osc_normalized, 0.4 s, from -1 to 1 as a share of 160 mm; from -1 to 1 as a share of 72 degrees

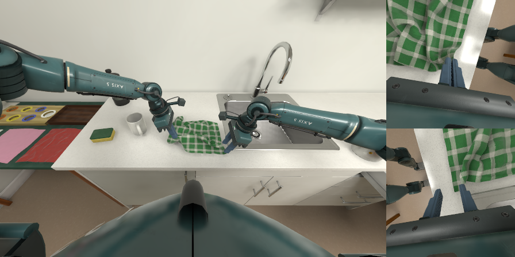R 434 -141 983, 1 30 -95, 100 -1 1, 36. L 481 81 1000, -9 -30 -95, -100 1 10, 2. Base. Head 0 46. Camera 110 0 1422, 70 0 -72, 0 -100 0

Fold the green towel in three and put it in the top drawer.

[0.025, -0.006, -0.248, 0.000, 0.000, 0.000, 0.35, 0.000, 0.000, 0.000, 0.000, 0.000, 0.000, 0.97, 0.000, 0.000, 0.000, 0.000, 0.000]
